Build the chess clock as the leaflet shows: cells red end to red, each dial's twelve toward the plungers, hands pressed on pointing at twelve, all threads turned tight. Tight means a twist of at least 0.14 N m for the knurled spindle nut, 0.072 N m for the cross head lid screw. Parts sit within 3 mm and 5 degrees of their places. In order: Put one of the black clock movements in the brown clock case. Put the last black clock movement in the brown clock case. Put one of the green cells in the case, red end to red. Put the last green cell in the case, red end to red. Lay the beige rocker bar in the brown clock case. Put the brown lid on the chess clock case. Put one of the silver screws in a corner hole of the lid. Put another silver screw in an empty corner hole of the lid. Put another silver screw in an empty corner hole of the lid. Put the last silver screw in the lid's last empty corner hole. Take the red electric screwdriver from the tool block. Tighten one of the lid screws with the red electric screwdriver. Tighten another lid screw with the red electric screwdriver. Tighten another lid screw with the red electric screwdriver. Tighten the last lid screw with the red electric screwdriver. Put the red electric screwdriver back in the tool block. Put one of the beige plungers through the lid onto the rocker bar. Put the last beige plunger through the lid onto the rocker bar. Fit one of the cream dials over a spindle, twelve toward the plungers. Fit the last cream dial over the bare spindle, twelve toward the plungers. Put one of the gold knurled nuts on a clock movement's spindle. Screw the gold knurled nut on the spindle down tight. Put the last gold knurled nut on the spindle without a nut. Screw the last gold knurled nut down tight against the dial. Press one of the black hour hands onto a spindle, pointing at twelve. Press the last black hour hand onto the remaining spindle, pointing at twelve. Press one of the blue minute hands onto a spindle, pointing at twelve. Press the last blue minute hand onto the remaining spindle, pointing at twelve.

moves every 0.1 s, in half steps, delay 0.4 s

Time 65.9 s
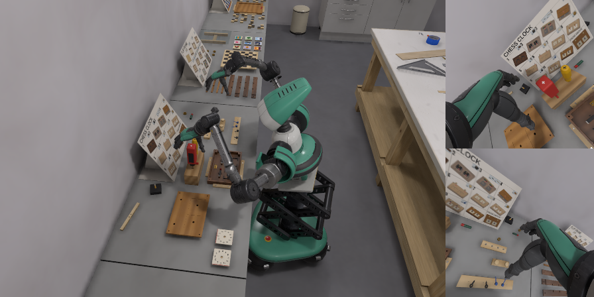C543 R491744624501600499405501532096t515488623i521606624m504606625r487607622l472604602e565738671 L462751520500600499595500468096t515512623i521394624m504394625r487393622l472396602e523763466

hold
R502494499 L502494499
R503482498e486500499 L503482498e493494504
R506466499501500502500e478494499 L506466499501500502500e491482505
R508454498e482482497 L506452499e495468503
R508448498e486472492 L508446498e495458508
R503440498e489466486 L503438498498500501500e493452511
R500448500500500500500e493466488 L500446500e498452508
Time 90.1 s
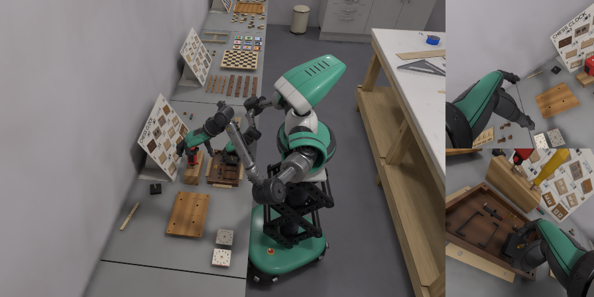C543 R512813564500600503401500513051t515513624i523578625m506578626r490543556l478542551e543781643 L474712469500600499600500494096t515512623i523394624m506394625r490460570l479462563e543730439

R502500499500498500500t500497500i500501500m500501500 L438574545500494500500t500495500i500504500m500505500
Rt500496500i500502500m500501500 L423582554500492500500t500499500m501500500
R500496500t500492500i500506500m500506500r500499501l500499501 L419584559501492502500t500494500i500506500m500502500
R503476501t500485500i500511500m500511500r500498504 L415586561501490502500t500498500i500501500
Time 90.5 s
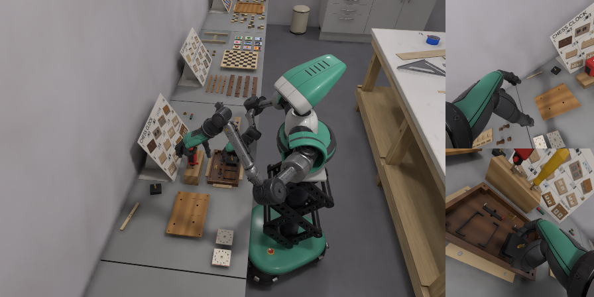C543 R512813564500600503401500514052t515513624i524580625m507580626r490543556l478542551e543781643 L471717471500600499600500494082t515503624i524408625m506404625r490460566l478461560e543731439

R499452503t500484499l501498505 L415586561501488502500t500494500i500502500m500503500
R490434518t500484499r500499507l501499503 L417588560501488502500t500501500i500498500m500501500
R474430542t500495499l501499506e495462531 L419590559501490502500
R454450575t500503500r500500504 L419592559501490502500
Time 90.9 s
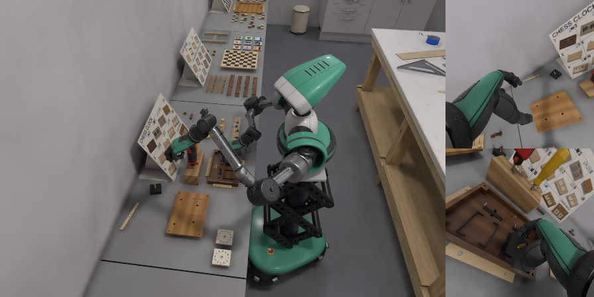C543 R511812564500600503401500512062t515510625i524587626m507587626r490542558l478541551e542781643 L453737484501600499600499500070t515496625i524412625m506409625r490460566l478461559e535736445

R436476602i500498500m500498500r500500503l500499504 L420594556499488503500
R428492617t500509501i500492500m500492500 L425600553499488503500
R428496619t500513501i500488500m500488500 L431606549501488502500
R428500617498500501500t500513500i500488500m500488499 L437612543501490502500
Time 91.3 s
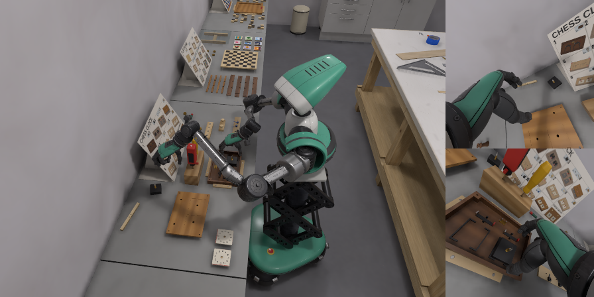C543 R507799572500600503401500512079t515498624i524592625m507592626r490540565l479539558e542774650 L436756497501600500600499508071t515496625i524410625m506410625r490460566l478461559e525742456

R427502615t500510500i500488500m500487500 L445616536499492503500
R428504617t500509500i500488500m500487500e551462541 L455612530499494503500
R428504617498500501500t500510500i500494500m500495500e540466532 L467602523
R428504617t500510500i500495500m500495500e530474522 L479580515
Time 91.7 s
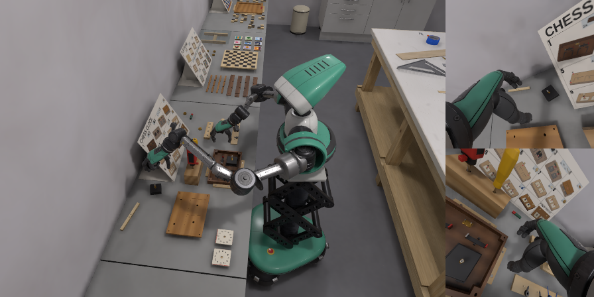C543 R492799596500600502401500512054t515511625i524580626m507580626r490540566l478539560e556767666 L422778507501600500599499515072t515497625i524410625m506410625r490460566l478461559e518748469

R430508616t500501499m500496499r500500499 L488556507
R430508616t500506498i499493499m500493498r500500498l500501498 L492526502
R430510616t499500500i500499500m500499500r500500499l501500500
R429512614t500507499i500497499m500499499l501500500
